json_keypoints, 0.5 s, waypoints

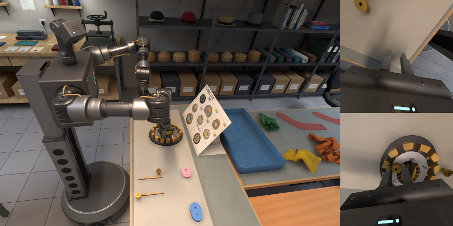R 511 -125 76, 0 0 -100, -29 96 0, 24. L 419 120 85, 0 0 -100, -98 -20 0, 24. Base. Camera 328 -964 904, 20 77 -61, 98 -20 7
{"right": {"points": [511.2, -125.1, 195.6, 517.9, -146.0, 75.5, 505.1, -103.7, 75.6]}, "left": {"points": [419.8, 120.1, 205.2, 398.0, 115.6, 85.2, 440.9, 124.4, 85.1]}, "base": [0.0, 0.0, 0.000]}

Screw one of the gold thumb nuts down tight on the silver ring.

{"right": {"points": [511.3, -125.9, 194.7, 540.7, -128.3, 74.7, 481.6, -123.8, 74.8]}, "left": {"points": [419.7, 119.9, 205.2, 398.0, 115.4, 85.2, 440.9, 124.1, 85.1]}, "base": [0.2, 0.0, 0.000]}
